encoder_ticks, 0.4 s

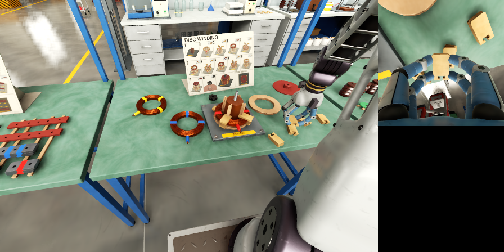R joints 40 31 108 0 41 67, 689 -342 918, 0 0 -100, -30 -95 0, 26, tips 18 -21 146, 18 21 146, -18 21 146, -18 -21 146. Torso joints 402. Base. Camera 294 176 1374, 68 -12 -72, -17 -99 0
2506,2396,3279,2045,2515,2814,26,18,-21,146,18,21,146,-18,21,146,-18,-21,146,402,0,0,2048

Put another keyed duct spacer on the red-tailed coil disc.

2390,2321,3257,2047,2616,2722,11,18,-4,139,18,-3,136,-18,-4,135,-18,4,135,402,0,0,2048
